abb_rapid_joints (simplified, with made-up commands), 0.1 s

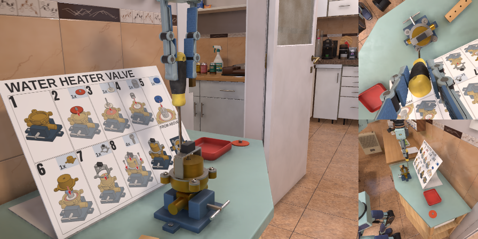R joints 11 26 51 74 -20 89 -119, 498 194 1118, 0 0 -100, 40 92 0, 33. Torso joints 284. Base. Camera 240 718 1157, 44 -87 -23, -90 -44 -3
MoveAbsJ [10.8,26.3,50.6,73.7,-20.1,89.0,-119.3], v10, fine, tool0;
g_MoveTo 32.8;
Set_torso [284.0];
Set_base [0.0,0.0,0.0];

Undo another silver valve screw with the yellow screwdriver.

MoveAbsJ [5.9,26.1,44.3,71.4,-18.0,89.3,-94.1], v300, fine, tool0;
g_MoveTo 23.4;
Set_base [-0.1,0.0,0.0];
